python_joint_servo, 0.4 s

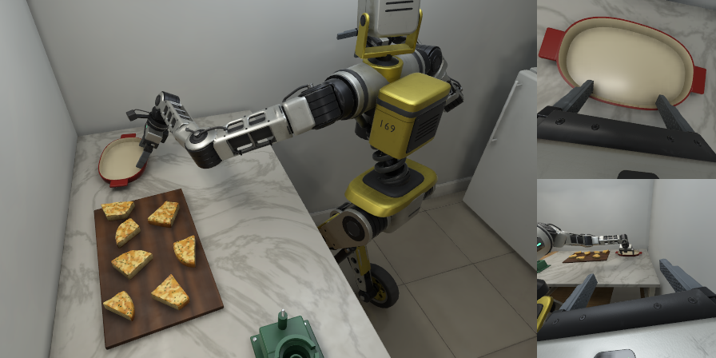R joints -10 48 35 134 -51 66 -51, 314 -199 289, 31 95 -7, 94 -30 17, 110. L joints 54 55 -53 74 -143 81 76, 547 510 27, 27 47 -84, 87 -49 0, 109. Torso joints 356. Base. Camera -505 843 760, 59 -50 -64, -64 -77 0
right.servo_j([-0.168, 0.836, 0.610, 2.345, -0.897, 1.152, -0.885])
right.gripper.move(0.110)
left.servo_j([0.937, 0.956, -0.926, 1.291, -2.488, 1.408, 1.321])
left.gripper.move(0.109)
torso.move(0.356)
base.move(0.000, 0.000, 0.000)

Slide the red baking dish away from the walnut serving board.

right.servo_j([-0.168, 0.836, 0.611, 2.345, -0.897, 1.152, -0.884])
left.servo_j([0.850, 1.034, -0.930, 1.589, -2.464, 1.460, 1.399])
left.gripper.move(0.110)
